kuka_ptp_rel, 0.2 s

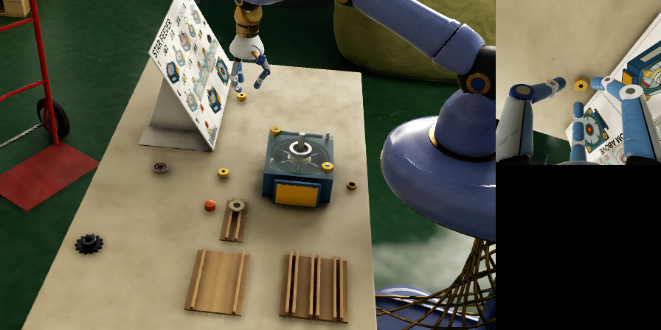R joints 15 66 -13 54 14 62 -39, 638 -216 60, -1 1 -100, 98 20 -1, 43, tips 0 -30 146, 25 15 146, -26 15 146. Torso joints 590. Base. Camera 186 1270 980, 22 -76 -61, -95 -31 4

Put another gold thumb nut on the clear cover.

PTP_REL {A1 0.92, A2 3.16, A3 0.39, A4 -5.00, A5 -0.57, A6 2.14, A7 -1.97}
GRIP(43.0)
